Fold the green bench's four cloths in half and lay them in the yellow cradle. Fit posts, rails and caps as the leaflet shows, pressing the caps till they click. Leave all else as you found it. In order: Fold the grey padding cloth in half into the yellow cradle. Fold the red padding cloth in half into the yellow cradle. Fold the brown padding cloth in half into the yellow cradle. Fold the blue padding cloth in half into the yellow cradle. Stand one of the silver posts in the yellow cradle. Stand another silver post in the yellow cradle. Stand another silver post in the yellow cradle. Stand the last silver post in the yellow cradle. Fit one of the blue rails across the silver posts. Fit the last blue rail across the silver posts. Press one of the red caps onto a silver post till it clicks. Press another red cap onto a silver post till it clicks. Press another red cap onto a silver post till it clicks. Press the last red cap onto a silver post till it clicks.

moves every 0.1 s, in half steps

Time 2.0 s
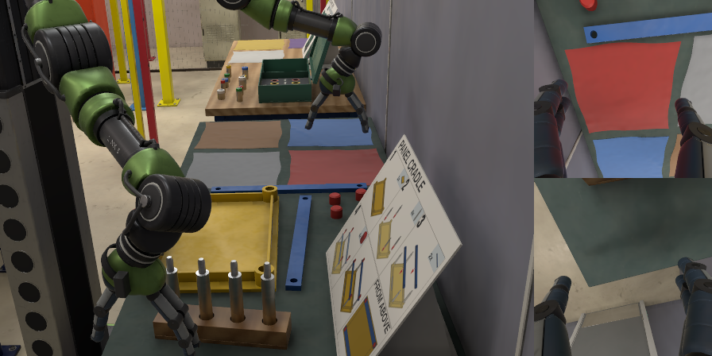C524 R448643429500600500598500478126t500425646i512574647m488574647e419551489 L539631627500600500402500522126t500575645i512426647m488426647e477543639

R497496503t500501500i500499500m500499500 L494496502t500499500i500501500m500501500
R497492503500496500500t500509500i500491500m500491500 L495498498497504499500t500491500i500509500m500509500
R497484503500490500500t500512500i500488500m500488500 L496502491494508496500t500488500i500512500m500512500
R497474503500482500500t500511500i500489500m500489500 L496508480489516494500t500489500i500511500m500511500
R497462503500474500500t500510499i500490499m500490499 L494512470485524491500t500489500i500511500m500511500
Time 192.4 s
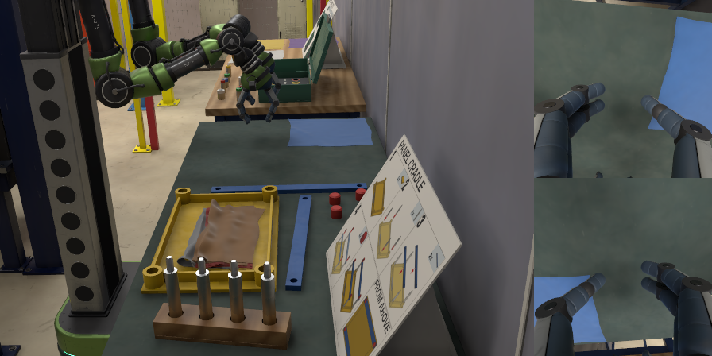C524 R486640680499600500400499504044t500469646i512530647m488530647e389608658 L489640727499600500600501495044t500531646i512470647m488470647e395607762

B502538500
R498500496 B501533500
B501527500
B501521500
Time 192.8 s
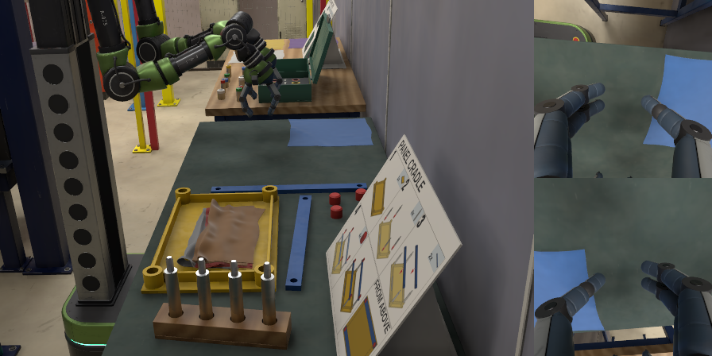C524 R488640694499600500400499504044t500469646i512530647m488530647e390608673 L490640742499600500600501495044t500531646i512470647m488470647e396607777

B501514500
B500508500
hold
hold
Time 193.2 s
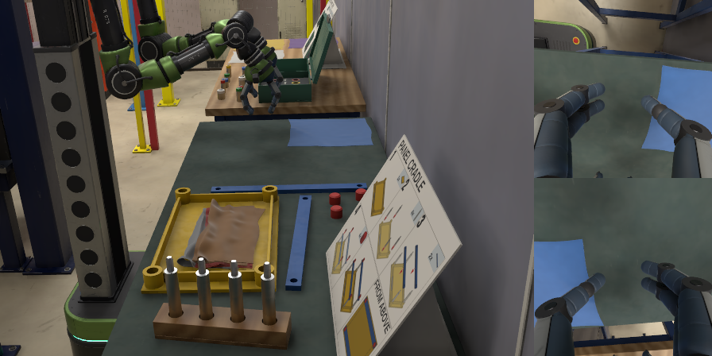C524 R488640698499600500400499504044t500469646i512530647m488530647e390608677 L490641746499600499600501495044t500531646i512470647m488470647e397607781

hold
hold
hold
hold
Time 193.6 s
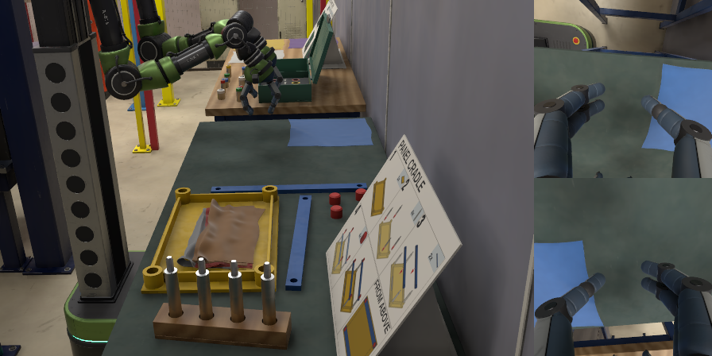C524 R488640698499600500400499504044t500469646i512530647m488530647e390608676 L490640745499600500600501495044t500531646i512470647m488470647e397607780

R513498499t500496500i500503500m500504500 L513498499t500504500i500496500m500496500
R529500496 L529498496
R554500495 L554500495t500503500i500497500m500497500
R571504494 L571504494
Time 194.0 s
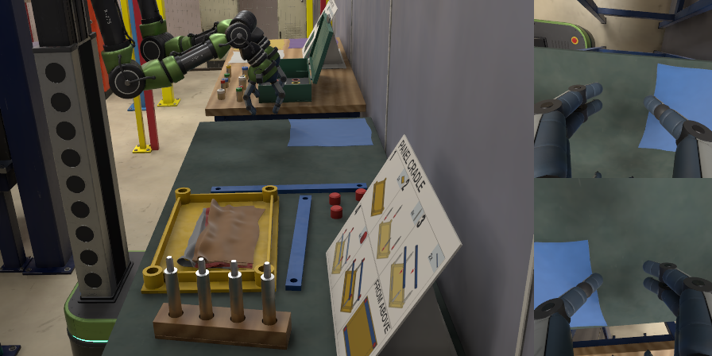C524 R492641697499600500400499504050t500466646i512533647m488533647e394607677 L494640745499600500600501495051t500535646i512467647m488467647e400607779

R586504492 L586506492
R592508492 L592508492
R592510492 L592510492
R589514491 L588514493
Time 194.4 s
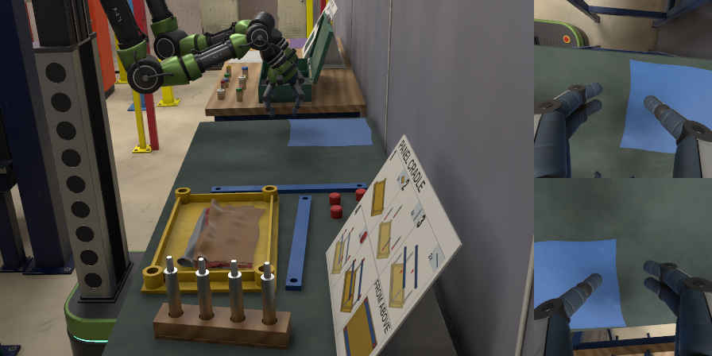C524 R507642696499600500400499504051t500465646i512533647m488534647e407604679 L509642743499600500600501495051t500535646i512467647m488467647e413604775

R584516493 L584516493
R580520494 L579520493
R574522495 L575522492
R571524494 L569526495
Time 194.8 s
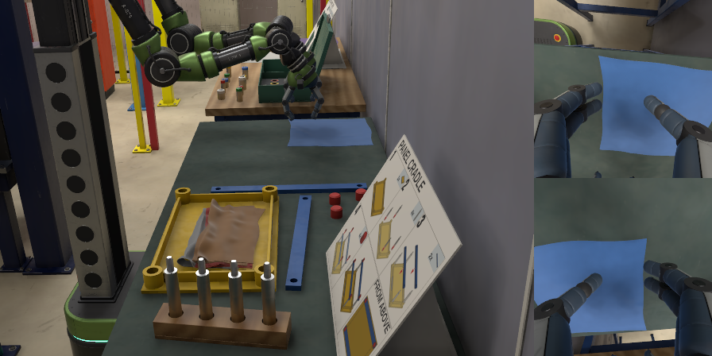C524 R521646695498600500400498504051t500465646i512533647m488534647e420600681 L524646742499600500600501495051t500535646i512467647m488467647e425599771

R565526494 L564526497
R561528496 L559530497
R555534496 L555534496
R551540498 L551542498
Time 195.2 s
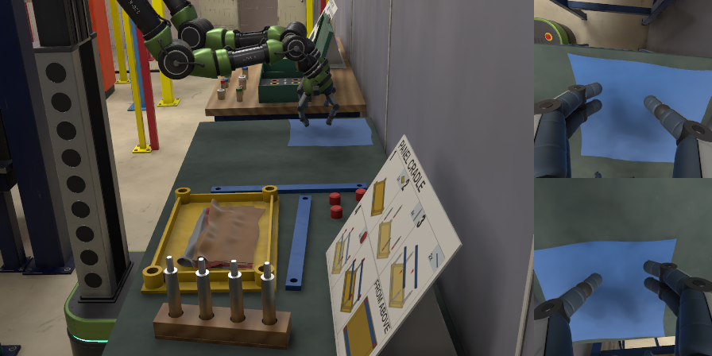C524 R532651694499600500400499504051t500465646i512533647m488534647e429595682 L534651741499600500600501495051t500535646i512466647m488467647e435594769

R544550497 L545550498
R536556498 L537556500
R525552498 L526550500
R517542499 L515540500
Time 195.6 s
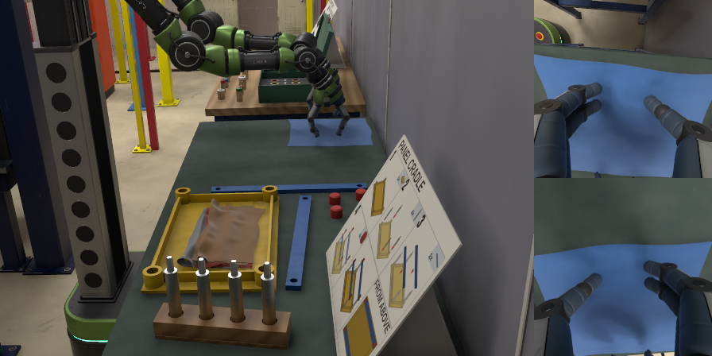C524 R539660693498600500400498504051t500465646i512533647m488534647e437590682 L542660741499600500600501495051t500535646i512466647m488466647e443588767

R509524501 L506524500
hold
L498502501500500500500
L498498501
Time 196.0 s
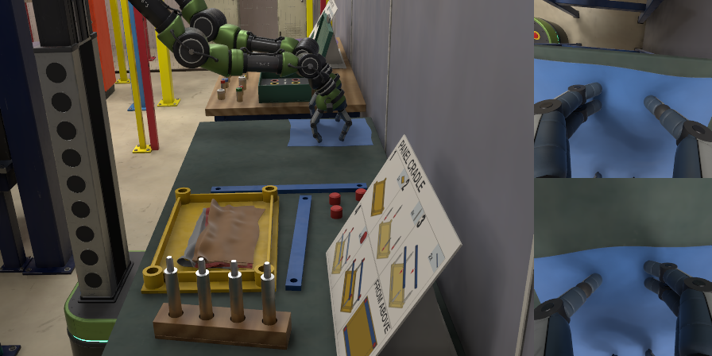C524 R541663693499600500400499504051t500465646i512533647m488534647e440588682 L543663741499600500600501495051t500535646i512466647m488466647e445587767

hold
hold
R498500501
R498502501 L498500501
